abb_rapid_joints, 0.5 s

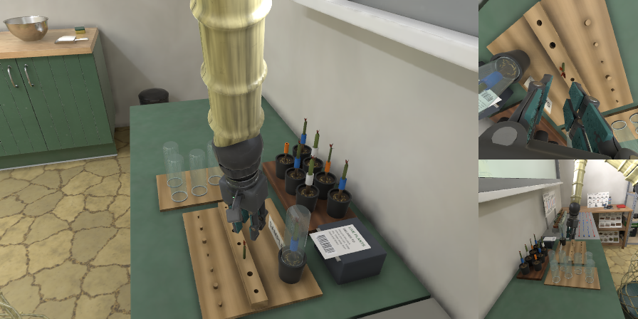R joints 146 38 -12 126 -94 -14 51, 568 -455 126, 22 2 -98, -11 99 0, 30. Torso joints 719. Base. Camera 133 -760 644, 66 51 -55, 62 -79 1
MoveAbsJ [146.2,37.6,-12.2,126.1,-93.8,-14.1,51.1], vmax, fine, tool0;
g_MoveTo 29.8;
Set_torso [719.0];
Set_base [0.0,0.0,0.0];

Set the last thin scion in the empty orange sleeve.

MoveAbsJ [140.2,43.1,-7.9,124.3,-108.0,-17.7,62.3], vmax, fine, tool0;
Set_base [-0.1,0.0,0.0];
